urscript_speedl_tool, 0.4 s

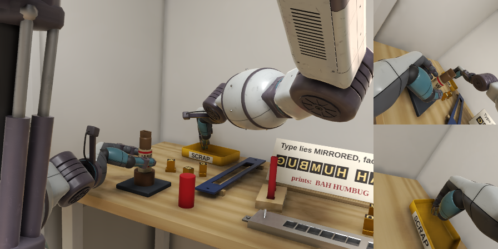R 72 319 1286, 2 92 40, -13 -39 91, 0, tips 22 46 153, 24 70 154, 9 56 78. L -98 289 968, 82 17 54, 55 -1 -84, 46, tips 22 -24 153, 30 -91 155, 6 -91 155. Base. Camera 366, 1 20 98, 100 -5 0

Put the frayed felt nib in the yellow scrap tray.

speedl(in_tool([0.002, -0.009, 0.020, 0.00, 0.00, 0.00]), a=5) # right
rq_move(255) # right
set_thumb([-0.001, -0.010, 0.003]) # right
set_index([0.000, 0.011, 0.003]) # right
set_middle([0.000, 0.000, 0.000]) # right
speedl(in_tool([0.000, 0.000, 0.000, 0.00, 0.00, 0.00]), a=5) # left
rq_move(156) # left
set_thumb([0.000, 0.000, 0.000]) # left
set_index([0.000, 0.000, 0.000]) # left
set_middle([0.000, 0.000, 0.000]) # left
set_base([0.000, 0.000, 0.000])
